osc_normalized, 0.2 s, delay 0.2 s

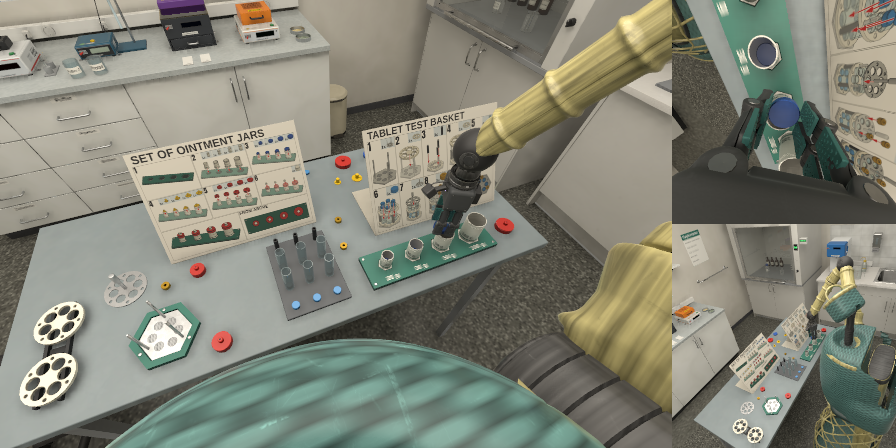R 494 -457 989, 0 1 -100, 88 -48 -1, 37. Base. Head -20 51. Camera 122 -26 1602, 59 -21 -78, -34 -94 0

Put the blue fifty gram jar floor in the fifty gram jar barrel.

[-0.024, -0.035, -0.021, 0.000, 0.000, 0.000, 1.00, 0.000, 0.000, 0.000, 0.000, 0.000]
